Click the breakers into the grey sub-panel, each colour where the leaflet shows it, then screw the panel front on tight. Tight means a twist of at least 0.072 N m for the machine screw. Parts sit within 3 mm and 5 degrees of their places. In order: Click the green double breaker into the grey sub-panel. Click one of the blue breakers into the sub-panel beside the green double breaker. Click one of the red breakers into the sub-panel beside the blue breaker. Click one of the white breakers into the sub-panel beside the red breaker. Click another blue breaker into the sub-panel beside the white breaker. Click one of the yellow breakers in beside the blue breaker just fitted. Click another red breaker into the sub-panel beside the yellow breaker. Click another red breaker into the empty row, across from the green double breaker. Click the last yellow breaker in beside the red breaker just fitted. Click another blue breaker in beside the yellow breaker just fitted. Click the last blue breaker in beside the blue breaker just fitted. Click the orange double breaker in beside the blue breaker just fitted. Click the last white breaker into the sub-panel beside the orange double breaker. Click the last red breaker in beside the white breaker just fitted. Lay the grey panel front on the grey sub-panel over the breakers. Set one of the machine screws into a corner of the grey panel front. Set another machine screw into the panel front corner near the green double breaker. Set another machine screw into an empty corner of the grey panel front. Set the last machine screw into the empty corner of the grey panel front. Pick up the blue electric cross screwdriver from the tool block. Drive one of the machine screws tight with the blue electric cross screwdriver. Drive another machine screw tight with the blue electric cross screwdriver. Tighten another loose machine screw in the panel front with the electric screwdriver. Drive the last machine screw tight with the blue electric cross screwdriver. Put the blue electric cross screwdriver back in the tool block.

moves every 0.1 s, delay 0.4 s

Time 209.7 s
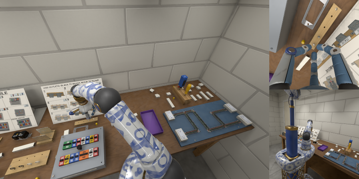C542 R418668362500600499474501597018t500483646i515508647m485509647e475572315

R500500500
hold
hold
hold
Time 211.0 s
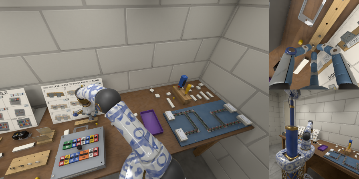C542 R419672362500600500474500597018t500483646i515508647m485509647e475573316

R500504500
R501503500
R501502500
hold
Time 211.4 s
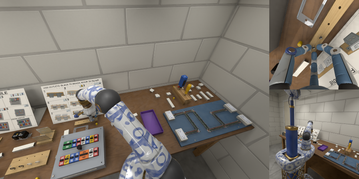C542 R419676362500600500474500597018t500483646i515508647m485509647e474575316

hold
R500500500
hold
hold
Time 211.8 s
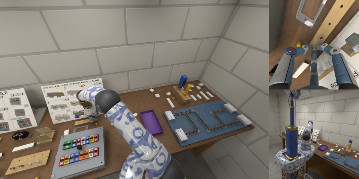C542 R419678362500600500474500597018t500483646i515508647m485509647e474575316

Rt500505500i495497500m505497500
hold
Rt500505500i495497499
R500501500t500505500i494497499m505497499
Rt500499500i497498500m505497500
R500500500t500499500i499500500m505497500
Rt500504498i496497497m504498497
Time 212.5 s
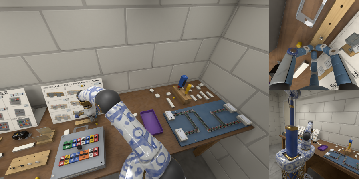C542 R419678362500600500474500597009t500487647i511506647m490506647e474576316

Rt500506498i495497497
Rm502499497
hold
hold
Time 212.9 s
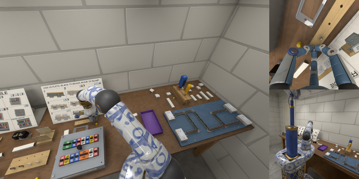C542 R419678362500600500474500597006t500487647i510505647m492504647e474576316

hold
R500495500t500506497i493494496m506497497
R501489500i493494495m506496497
R502481498i492494495
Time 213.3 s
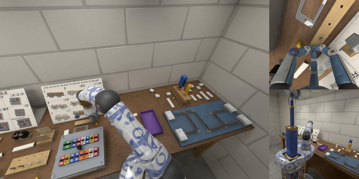C542 R419678362500600500474500597005t500489647i509506647m492505646e474576316

R503473495t500506497
R506465487
R511460478i493494496m507497497
R515464468
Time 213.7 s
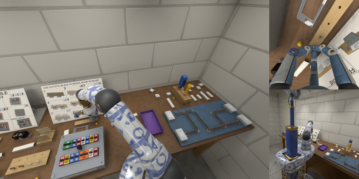C542 R420673362500600500474500597004t500489647i509505646m492504646e475573315

R518472460
R520482456
R522491453
R522497452
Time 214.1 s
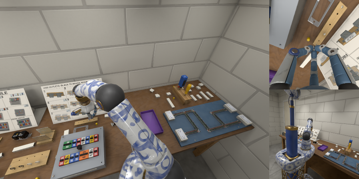C542 R424658353499600500474499597004t500489646i509505647m492505646e482560308

R522500452
R522501452
R523502452
R524503452
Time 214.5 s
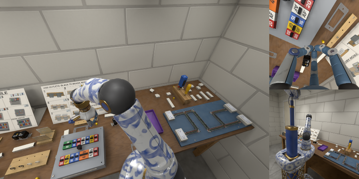C542 R433653334499600501474499597004t500489646i509505647m492505646e491547295

R524504453i492495495m505496496
R524504453
R524504454
R520506459
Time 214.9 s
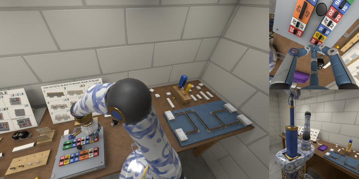C542 R443654314499600500474499597004t500489646i510505647m492505646e499540285

R515509467
R508509479
R503507489
R501505495
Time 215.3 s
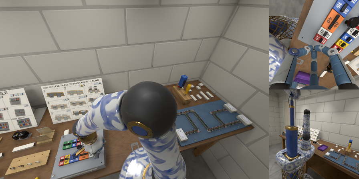C542 R452656294499600501474499597004t500489646i509505646m492504646e507536276

R501504498
R500504499
R500504500
R500502500
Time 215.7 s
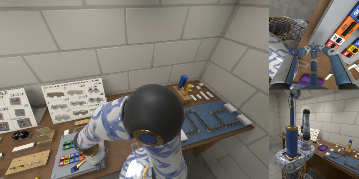C542 R455660288500600500474500597004t500489646i509505646m492504646e507535275

R500500500
hold
hold
R500500500
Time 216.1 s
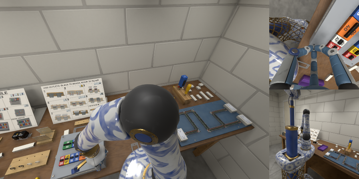C542 R455661288500600500474500597004t500489646i509505646m492504646e506536276

R500502500
R499504499
R499504499
R499503500
R500503500
hold
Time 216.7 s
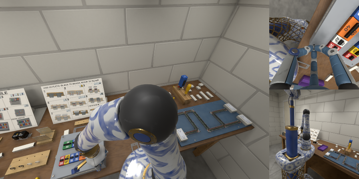C542 R454662288500600500474500597004t500489646i509505646m492504646e505536276

hold
R500500500
R500501500
hold
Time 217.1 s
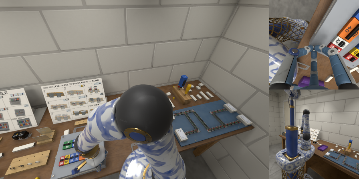C542 R454663287500600500474500597004t500489646i509505646m492504646e504536276

R500501499t500507497m505497498
hold
R499501500
R499502501
R500502501m507496497
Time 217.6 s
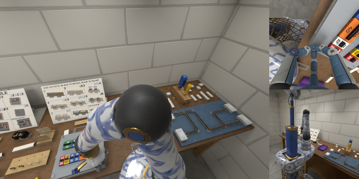C542 R454664287500600500474500597004t500489646i509505646m492504646e503537276

R500502500
R500503500
R500504500
R500499500
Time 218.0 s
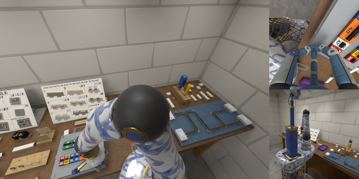C542 R454664287500600500474500597004t500490646i509505646m491505647e503537277

hold
hold
hold
hold
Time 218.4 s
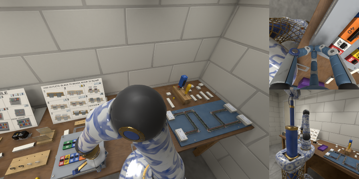C542 R454665287500600500474500597004t500490646i509505646m491505647e502537277

hold
Ri493495496m507495495
hold
hold
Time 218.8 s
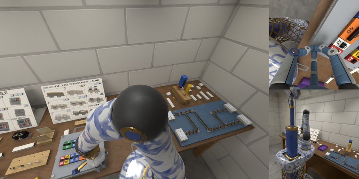C542 R454665287500600500474500597004t500490646i509505646m491505647e502537277

R500501501
hold
R500501500m507497497
hold
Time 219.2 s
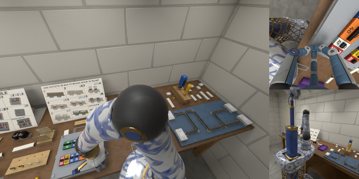C542 R454665287500600500474500597004t500489647i509505646m491504646e502537277

hold
Rt500506497i494496497m506496497
Rt500502499i497498499m503498499
Rt500499500i501500500m500499500
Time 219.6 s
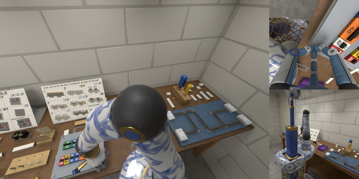C542 R454665288500600500474500597004t500490646i509505646m491505647e502537277

Ri501500500m499500500
Rt500498500i501501500m498501500
Rt500498499i502501499
Rt500496499i503502499m496502499
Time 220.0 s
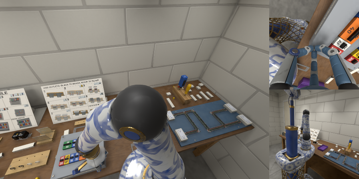C542 R454665288500600500474500597006t500488647i510505647m491505647e502537277

Rt500496500i504502500m496503500
hold
hold
Ri501501500
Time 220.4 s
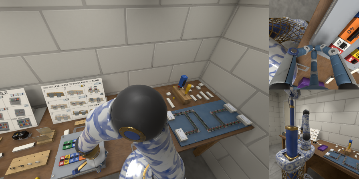C542 R454665288500600500474500597010t500486646i511506646m489506647e502537277

R500499500
R500498500
R500493501
R499488503
R494482512
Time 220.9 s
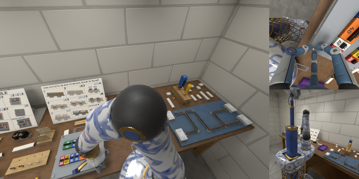C542 R454665288500600500474500597017t500483646i514508646m486509647e502537277

R486479523
R479483534
R475491541
R473496544
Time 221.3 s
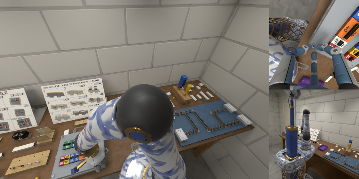C542 R453660290500600500474500597018t500483647i514508646m486509647e505536277

R473500545
R473501546
R473502547
R473502547
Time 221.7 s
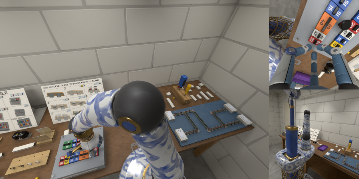C542 R443655306500600499474501597018t500483647i514508646m486509647e500539283

R472502547
R471503547
R471505547
R472508545
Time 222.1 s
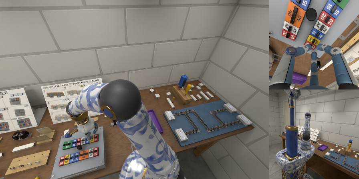C542 R431656326501600499474501597018t500483647i514508646m486509647e489547294

R473513544
R476520539
R480526531
R487526519
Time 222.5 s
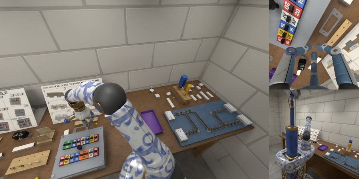C542 R419658346501600499474501597018t500483647i514508646m486509647e479560305

R494523509
R498515502
hold
hold
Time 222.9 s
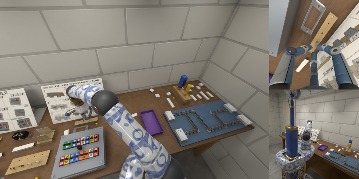C542 R411668359501600499474501597018t500483647i514509646m486509647e472576314

hold
R500507500
R500514499
R500514499
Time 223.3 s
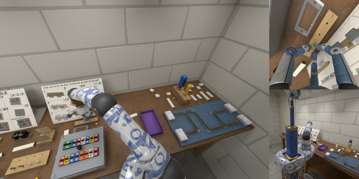C542 R410672360500600500474500597018t500483647i514508646m486509647e471579315

R500509500
R500506500
R500505500
hold
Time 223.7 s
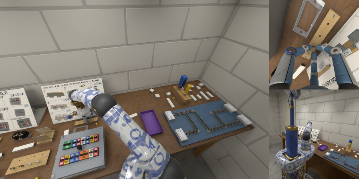C542 R410676360500600500474500597018t500483647i514509646m486509647e470580315

hold
Rt500503500i498499500m502498500
Rt500505500i496498500m504497500
hold
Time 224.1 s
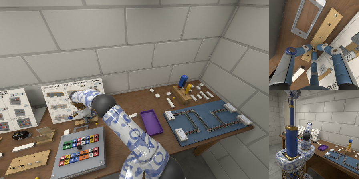C542 R410678360500600500474500597017t500483646i514508646m486508647e469581316

R500500499t500505500i496497500m504497500
Rt500505500i496497500m504497500
R500500500t500505500i496497500m504498500
Rt500501499i499499499m502499499
Rt500504498i495497497m505497497
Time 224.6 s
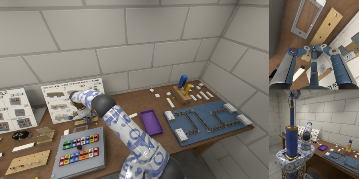C542 R410678360500600500474500597009t500488647i511507647m489506647e469581316

hold
Rt500504498
Rm504498498
R500499500t500505497i494496496m505497497
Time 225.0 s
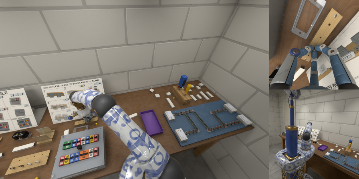C542 R410678360500600500474500597006t500489647i510506647m491505647e470581316

R501495500t500506497i492495496m507497496
R501490499
R503481499i492495496m507497496
R506474497
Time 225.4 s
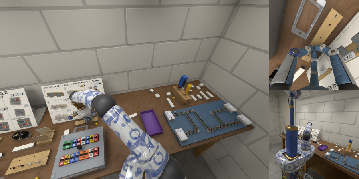C542 R410678360500600500474500597005t500490647i510506647m491505647e470581316

R513467492
R520465486
R530472478
R537483473
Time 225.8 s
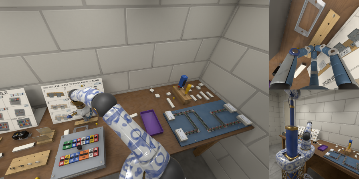C542 R411670359500600500474500597004t500490646i510506647m492505646e472576314

R542492470500501499500
R542498470
R537500473
R530501478
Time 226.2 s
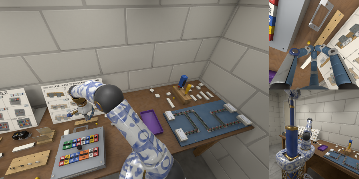C542 R423659350499600500474499597004t500490646i510506647m492505646e482559307

R520503485
R511504492
R505503496
R503503498
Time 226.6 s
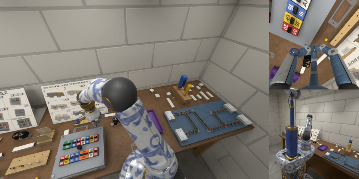C542 R438659339499600501475499597004t500490646i510506647m492505646e492548299

R502503499
R501503499i492494495m505497497
hold
hold
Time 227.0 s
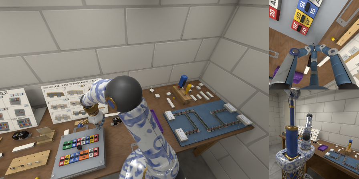C542 R442660337500600500475500597004t500490646i510506647m492505646e493547298

R500500500
hold
hold
R499502500
